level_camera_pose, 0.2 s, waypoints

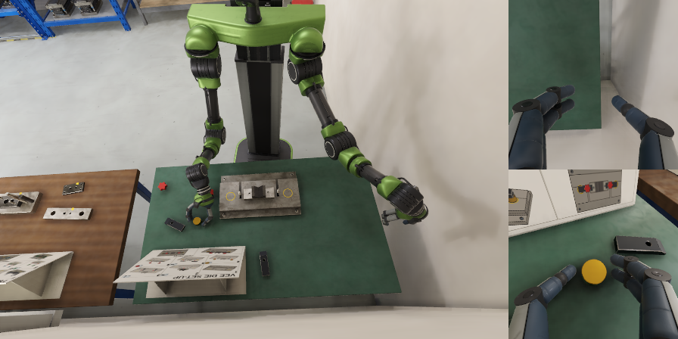R -335 1115 340, -39 66 -65, -91 -17 37, 50, tips 0 -34 146, 12 33 147, -12 33 147. L 491 965 278, 0 100 0, 99 0 -10, 53, tips 0 36 146, 12 -34 147, -12 -34 147. Base. Camera 1997, -5 88 47, 100 6 0
R416779335461566435409483537050t500500500i500500500m500500500 L623741319500600500599500490053t500500500i500500500m500500500 B500500500

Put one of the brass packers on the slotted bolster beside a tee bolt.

R416779335461566435409482537032t500510500i500489500m500489500 L623741319500600500599500490054
